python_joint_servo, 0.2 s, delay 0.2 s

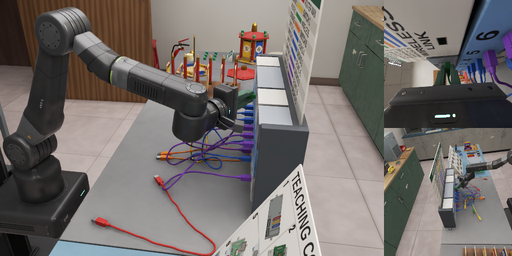R joints 15 36 66 95 67 -13, 726 45 205, 62 79 0, 1 0 -100, 11. Torso joints 253. Base. Camera 699 -855 591, -13 87 -48, 99 14 0
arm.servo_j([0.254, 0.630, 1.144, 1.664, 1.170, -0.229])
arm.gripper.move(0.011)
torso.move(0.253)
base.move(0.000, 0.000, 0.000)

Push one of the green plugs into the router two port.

arm.servo_j([0.253, 0.630, 1.144, 1.663, 1.169, -0.227])
arm.gripper.move(0.025)
